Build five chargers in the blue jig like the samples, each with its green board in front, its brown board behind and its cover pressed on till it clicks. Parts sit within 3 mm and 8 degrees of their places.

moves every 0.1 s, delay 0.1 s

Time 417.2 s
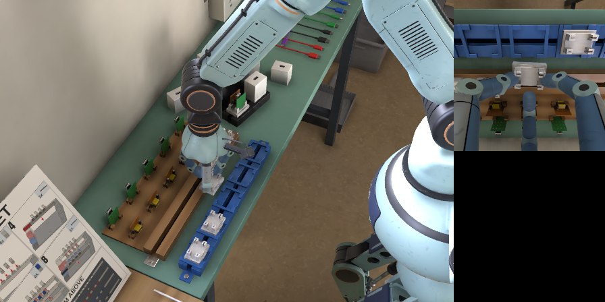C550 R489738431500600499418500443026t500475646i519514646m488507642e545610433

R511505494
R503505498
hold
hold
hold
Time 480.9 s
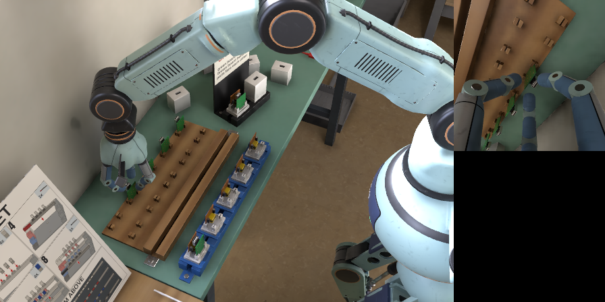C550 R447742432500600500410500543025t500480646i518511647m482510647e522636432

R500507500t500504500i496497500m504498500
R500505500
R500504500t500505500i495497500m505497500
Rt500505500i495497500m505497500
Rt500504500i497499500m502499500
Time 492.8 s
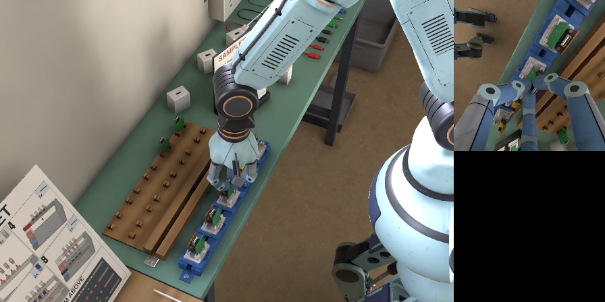C550 R500735426498600500409498542006t500494645i512507645m489506645e555604431

R501503501
R500504501
R500504500
R500504500
R500504500t499516490i478489486m522488485
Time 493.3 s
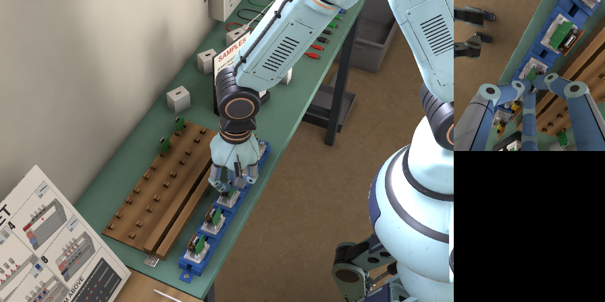C550 R500737427497600500409497541006t500494645i512507645m489506645e554605431

R500504500t500511493i485492491m516491490
R500503500t500504498i495497497m506497497
R500503500t500499500i501501500m499501500
Rt500497500i502502500m497502500
Rt500495500i504502500m496502500
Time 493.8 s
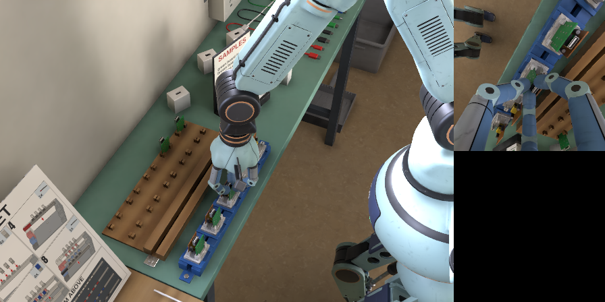C550 R500738427497600500409497541010t500492646i514508646m487507646e552605431

hold
Rt500495500i502501500
Rt500495500i499500500m501500500
Rt500495501i498500501m500500501
R500498500i499500501
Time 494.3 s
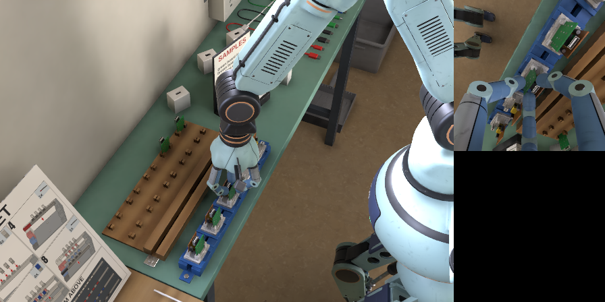C550 R500738427497600500409497541019t500484646i516509646m484509646e552606431

R500496500t500498501
R500491500
R500487500t500498500i501500500m499501500
R494487506t500497500i501501500
R484492516500500499500t500498500
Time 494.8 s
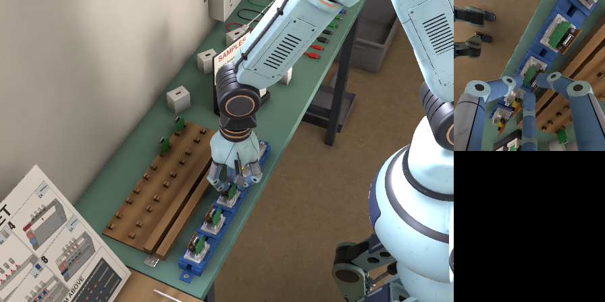C550 R500734427497600500409497541022t500481647i516509646m484509647e555604431

R474496526
R467499533500501499500i501500500m499500500
R464500536
R464500536
R464501537
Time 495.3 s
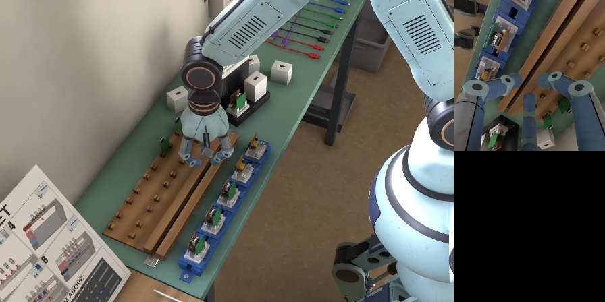C550 R484732443498600499409499542024t500480647i518510646m483510647e548609436

R463503537500500499500
R464507536500501499500
R466511533
R474515526
R484518516
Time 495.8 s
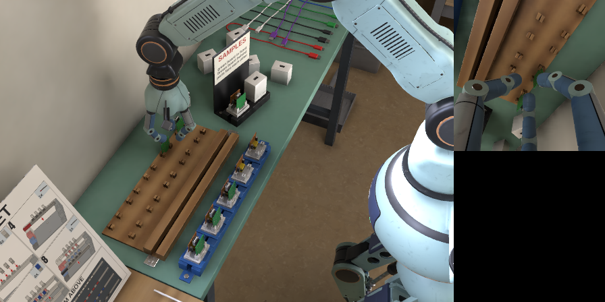C550 R465736461500600499410501543025t500480647i518510647m482510647e535621445

R493516507501500500500
R498511502
R499505500
R500502500
hold
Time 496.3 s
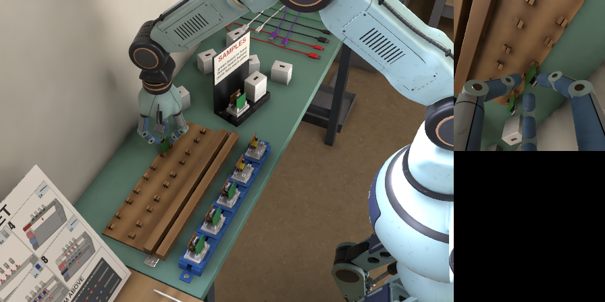C550 R462742464500600500410500543025t500480647i518510647m482510647e529628448

hold
R500503499500500501500
R500506499
R500507499
R500506500t500505500i496498500m505498500
R500504500
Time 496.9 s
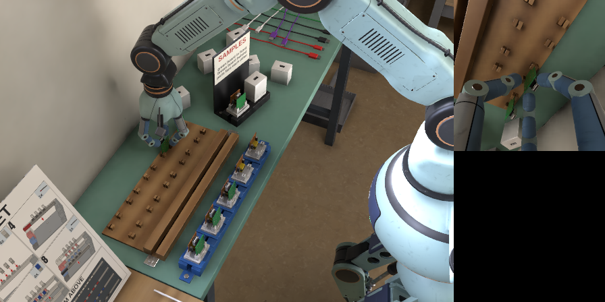C550 R462744464499600500410500543024t500480647i518510647m483510647e529628448

R500503500t500505500i496498500m505497500
R500502500t500505500i496498500m505497500
Rt500505500i499500500m501499500
R500501500t500505500m500500499
Rt500505500
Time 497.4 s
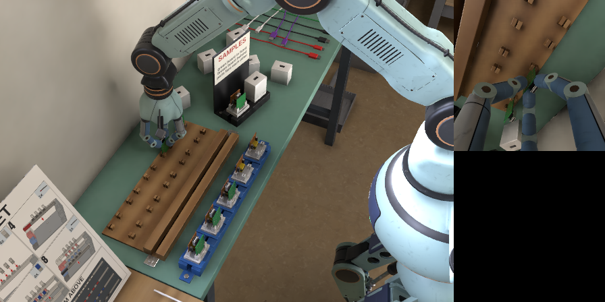C550 R462745464499600500410499543013t500489647i514508647m487507648e529629448

Rt500505500
Rt500502499i498499499m502499499
Rt500509495i487492493m513492493
Rt500517489i476486484m524486484
Rt500523484i470483476m530483476
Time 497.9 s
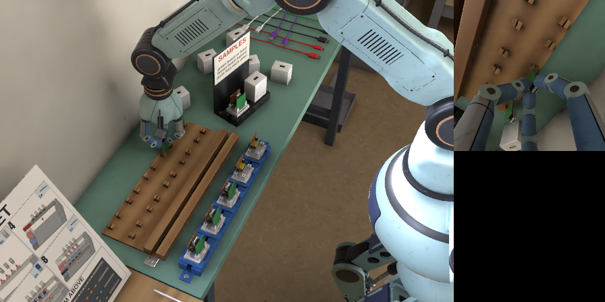C550 R462745464499600500410500543008t500493646i513507646m488507646e528629448

R500497500i471484477
R500493500i471484478m529484478
R500489500t500521485
R500484500
R503478499
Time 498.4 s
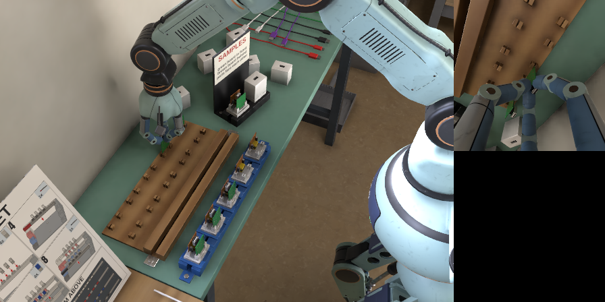C550 R462742464499600500410499543006t500494645i512506645m488506645e529628448

R509473496
R520471490
R531473485500500501500
R539481481
R544489479
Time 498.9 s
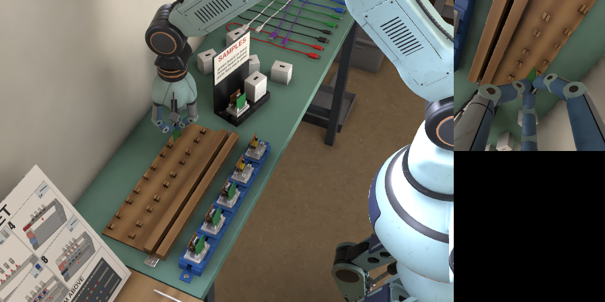C550 R475728458498600500410498543006t500494645i512506645m488506645e543613443

R545495478
R545498478
R546500478500500500500
R544501479
R539502482
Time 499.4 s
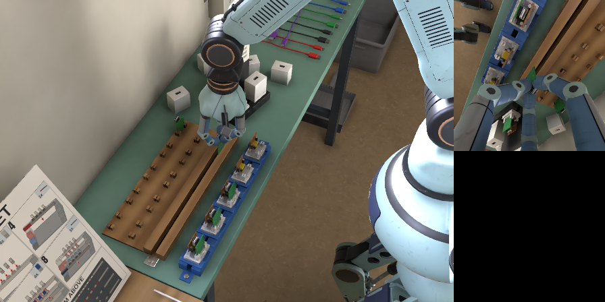C550 R497727448497600500410497543006t500494645i512506645m488506645e557603438

R531505485500500499500
R517511492
R505515497
R500514500
R500512500
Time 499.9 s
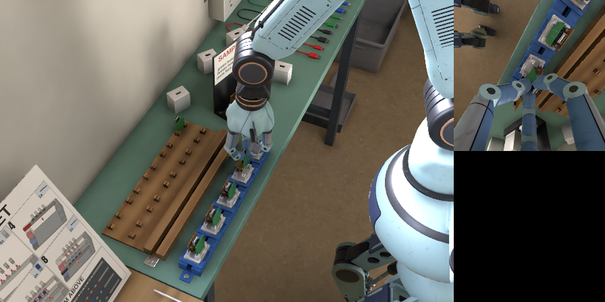C550 R508732443498600500410498543006t500494645i512506645m488506645e562601436

R500508500
R500505500
R500503500
R500501500
hold
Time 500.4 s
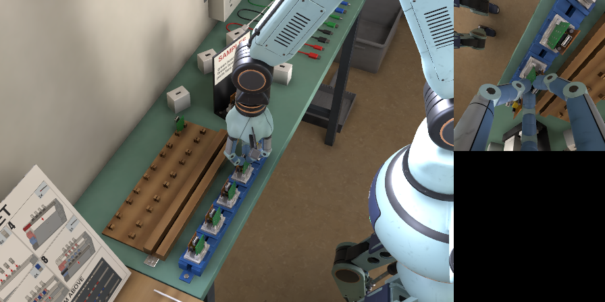C550 R508735443498600500410498543006t500494645i512507645m488506645e559602437

Rt500520486i471485478m530485477
hold
R500501501500499500500
R500502501
R500503500500499500500
R500504500
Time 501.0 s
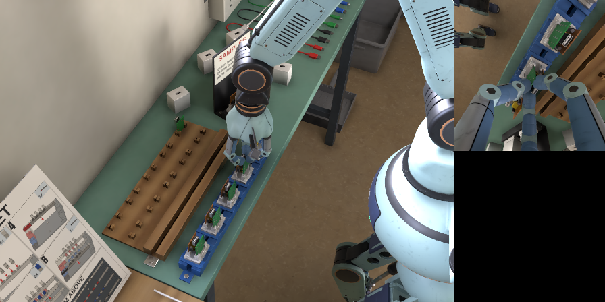C550 R508735443498600500409498542006t500495645i512507645m489506645e559602437

R501504500
R501504500
R500504500
R500505500t500516490i477488484m523488484
R500504500t500505497i491496496m509495496
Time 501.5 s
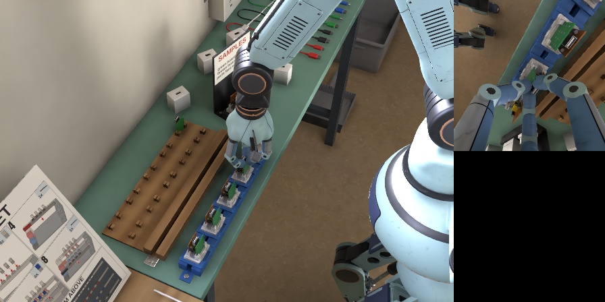C550 R508737443498600500409498542006t500495645i512507645m489506645e557603437

R500503500t500499500i501500500m499500500
Rt500497500i502501500m498502500
Rt500496500i504502500m496503500
Rt500490500i505503500m495503500
Ri505504500m495503500
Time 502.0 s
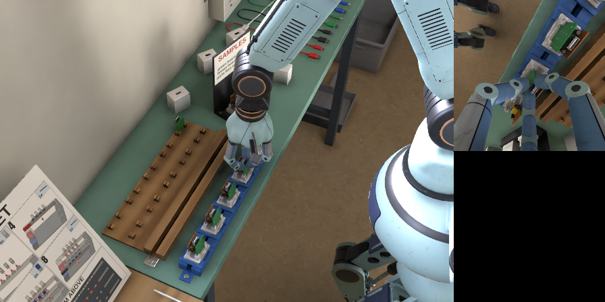C550 R508739443498600500409498542014t500490646i515509646m485509646e556604437

Rt500494501i501501501m500500501
Ri498499501
R500498500
R500495500
R500490500
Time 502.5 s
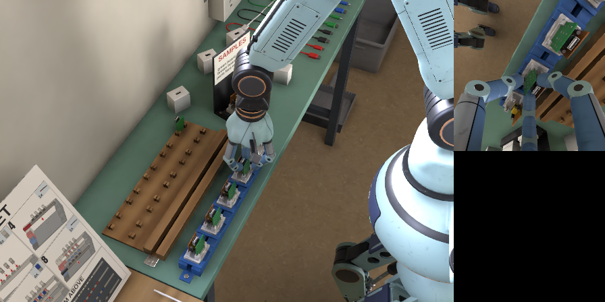C550 R508739443498600500409498542022t500482647i517510647m484509647e557603437

R499486500t500498500i501501500m499501500
R493488507
R483493517
R474497527
R467498533
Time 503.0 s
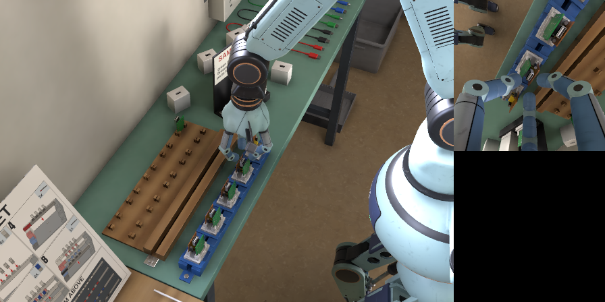C550 R505733446497600500409498542024t500480647i517510647m483510647e559602438

R464499536
R464500536500501499500
R463502537
R463504537
R465507536
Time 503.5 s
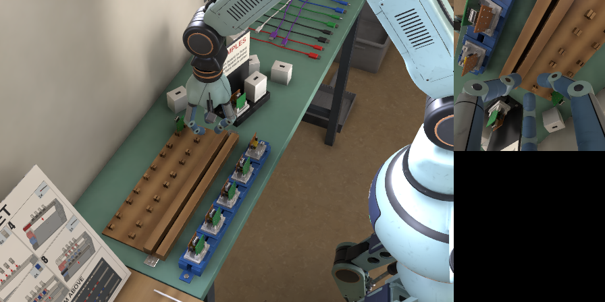C550 R486733465499600499409499542024t500480647i517510647m483510647e547611446

R467511534
R474515525
R484518515
R493515507
R498509502
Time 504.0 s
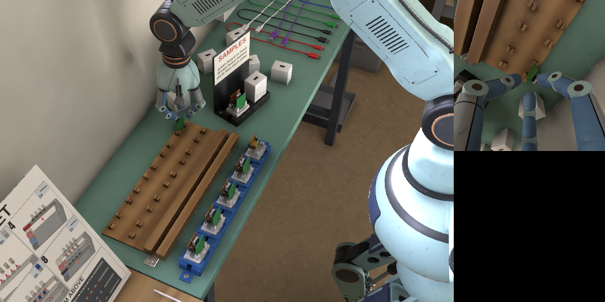C550 R470740480499600500409500542024t500480647i517510647m483510647e534625455

R500505500
hold
hold
hold
R500502500500501499500
R500505499
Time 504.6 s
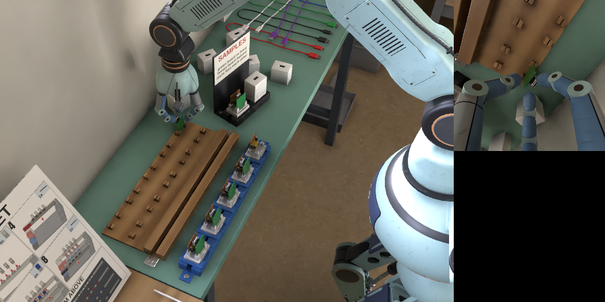C550 R470742481499600500409499542024t500480647i517510647m483510647e534626455

R500507499500500499500
R500507500t500505500i495497500m505497500
R500505500
R500503500t500505500i495496500m505497500
R500502500t500505500
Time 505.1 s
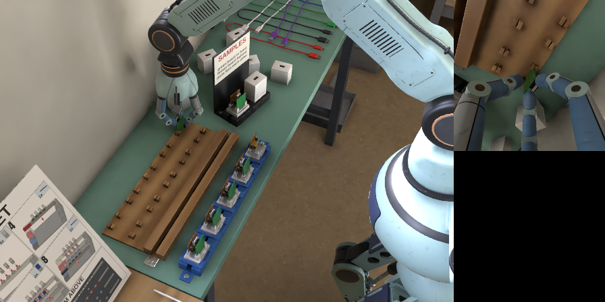C550 R470745480500600500410500543016t500484647i514508647m486508647e532628456

Rt500505500i499500499m501500499
Rt500505500i499500499m501500499
Rt500505500
Rt500505500
hold
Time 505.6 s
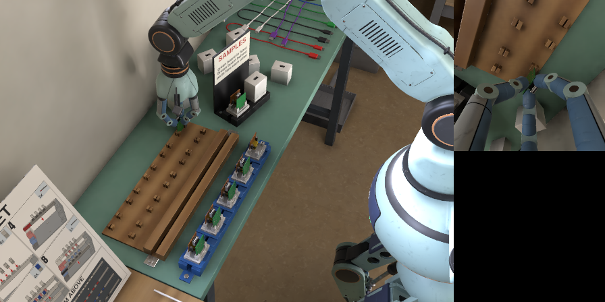C550 R470745480500600500410500543011t500491647i514508647m486508647e532628456

Rt500509495i486492493m513492493
Rt500517488i475486483m524486483
Rt500523483i469482475m531482475
R500497500t500522484
R500493500t500521485m530484477
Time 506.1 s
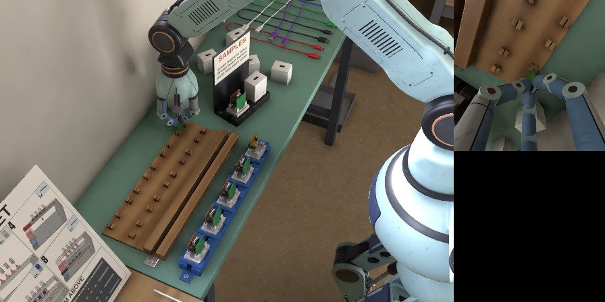C550 R470745480500600500410500543006t500494645i512506646m488506646e532628456

R500489500
R501485500
R503478499
R508472496
R520472490
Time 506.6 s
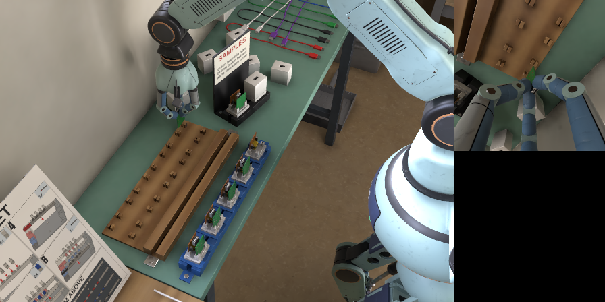C550 R470738480500600500410500543006t500494645i512506646m488506646e535624455

R531474485
R539482481500500500500
R543489479500500500500
R545495478500500500500
R546498478500500500500
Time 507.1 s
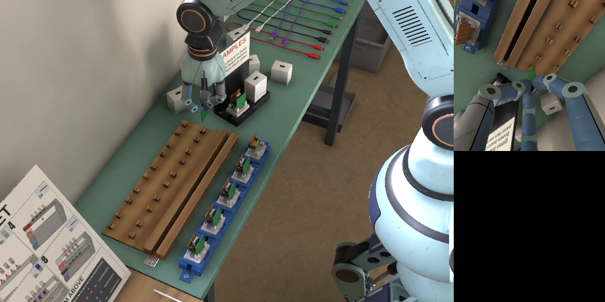C550 R490726471499600501410499543006t500495645i512506646m488506646e554607446

R546500478
R544501479
R539502482
R531504486500500500500
R517510492
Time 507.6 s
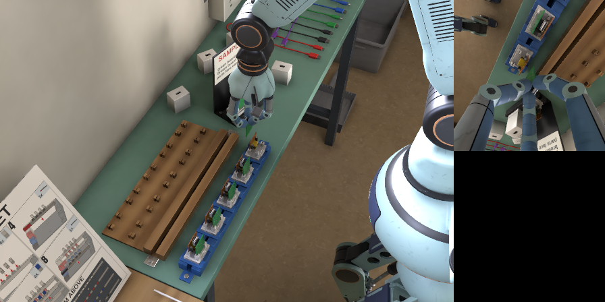C550 R511727461498600501410498543006t500495645i512506646m488506646e566599441

R505515497
R500516500
R500512500t500520486i469484476
R500508500
R500505500
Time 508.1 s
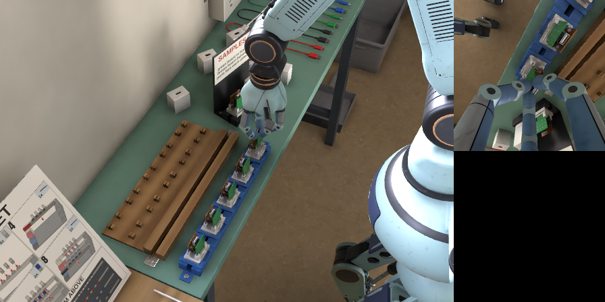C550 R515733459498600501410498543006t500495645i512506646m488506646e564600442

hold
hold
R500500500
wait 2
R500501500500500501500
R501502500499500502500
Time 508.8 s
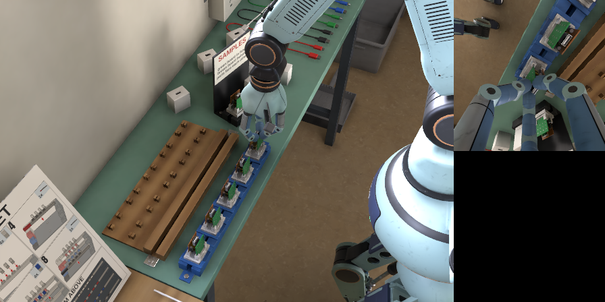C550 R515735459498600501410498543006t500495645i512506646m488506646e563601442

R501503500
R500504500
R500505500
R500505500
R500505500
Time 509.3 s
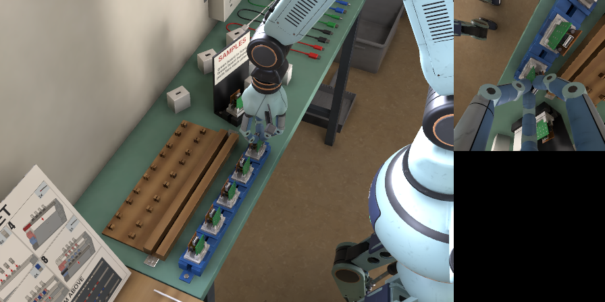C550 R515736459496600500410497543006t500495645i512506646m488506646e562601443

R500504500t500515490i475488483m524488484
R500504500t500505497i491496496m509496496
R500503500t500499500i501500500m499500500
Rt500497500i502502500m498502500
Rt500496500i504502500m496502500
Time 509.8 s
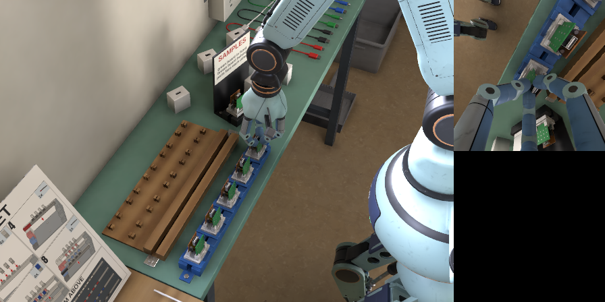C550 R515739459496600500410497543009t500492646i513507647m487507646e560602443

Rt500490500i505503500m495503500
Ri505503500m495503500
Rt500494501i500501500m499501500
Ri498499500m502499500
Ri498499500
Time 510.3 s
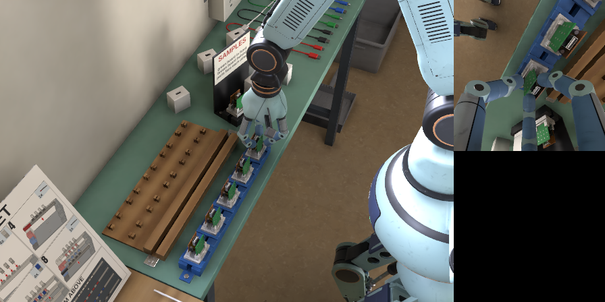C550 R515739459496600500410497543024t500482646i518510646m482510646e560602443

hold
hold
hold
hold
R500497500
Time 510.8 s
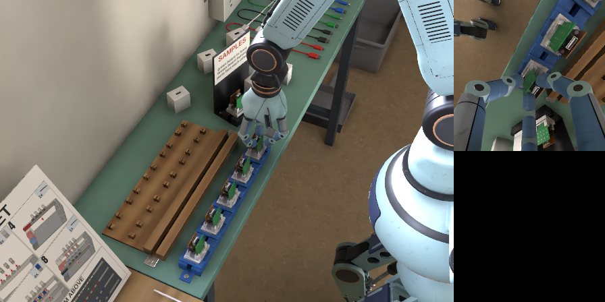C550 R515739459496600500410497543021t500482647i516509646m484509646e560602443

R500494500
R500489500
R500484500t500494500i505503500m494503500
R500476500501499500500t500484500i514508500m486508500
R498468501
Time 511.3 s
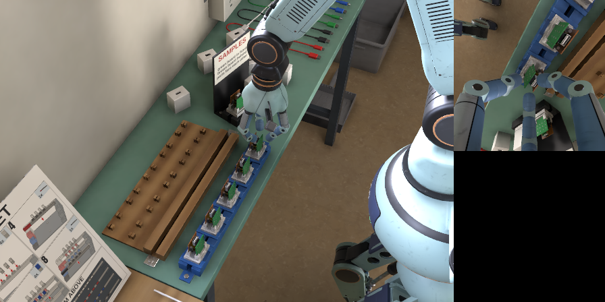C550 R516731459496600501410496543034t500475647i521512647m479512646e567599441

R494460505501500500500
R487455511502500499500
R478460519
R470468526502499499500
R464479531
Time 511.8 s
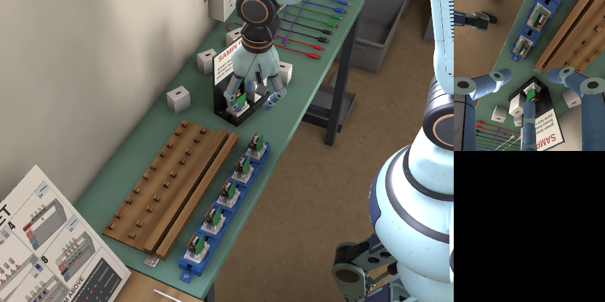C550 R507710467497600503409496542053t500466647i530517647m470517646e574597439

R461487534502500500500
R460494535502500500500
R459498535503499500500
R460504535
R460508534502500500500
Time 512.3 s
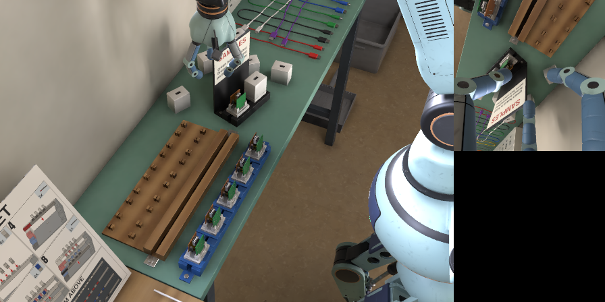C550 R485707485498600506409495541053t500466647i530517647m470517646e556605448

R462515533502500500500
R465523531503499501500
R471534525503499501500
R477542519
R487548511502500501500
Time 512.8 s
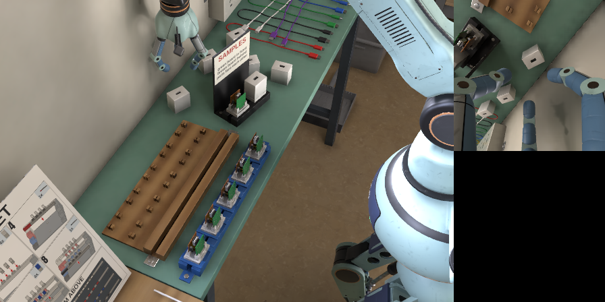C550 R468721500498600509408495540053t500466647i530517647m470517646e539622459

R495549504503499501500
R499540500
R500530499
R500517499501500500500
R500509499
